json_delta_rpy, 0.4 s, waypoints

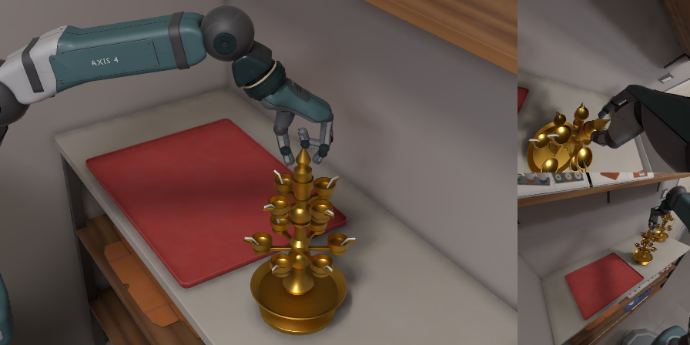R 570 -354 316, 0 0 -100, 81 -59 0, 15, tips 13 25 125, 19 67 125, 7 44 70. Base. Camera -29 -1129 930, 46 70 -55, 83 -55 0

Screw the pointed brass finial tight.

{"arm": {"position": {"x": -0.1, "y": -0.2, "z": -0.2}, "grip": 0.00, "thumb": {"thumb_x": -7.8, "thumb_y": 14.5, "thumb_z": -1.3}, "index": {"index_x": 7.9, "index_y": -14.2, "index_z": -1.9}, "middle": {"middle_x": 0.0, "middle_y": -0.1, "middle_z": -0.4}}, "base": {"forward": 0.1, "left": 0.0, "turn_left": 0.0}}
